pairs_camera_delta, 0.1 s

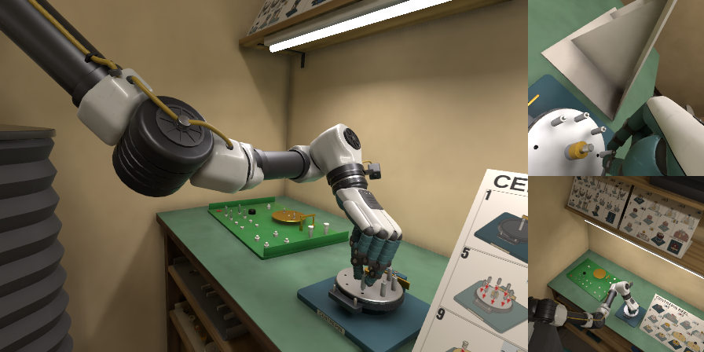R 164 160 476, -20 98 7, 56 18 -81, 0, tips 15 36 124, 16 55 126, 7 44 65, -10 42 57, -22 41 52. Base. Camera 323, 4 -98 -19

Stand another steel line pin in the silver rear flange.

position x=-1 y=+3 z=+1 thumb thumb_x=+1 thumb_y=+6 thumb_z=-1 index index_x=+1 index_y=-7 index_z=-2 middle middle_x=+0 middle_y=+0 middle_z=+0 ring ring_x=+0 ring_y=+0 ring_z=+0 little little_x=+0 little_y=+0 little_z=+0 | base forward=+0 left=+0 turn_left=+0.0
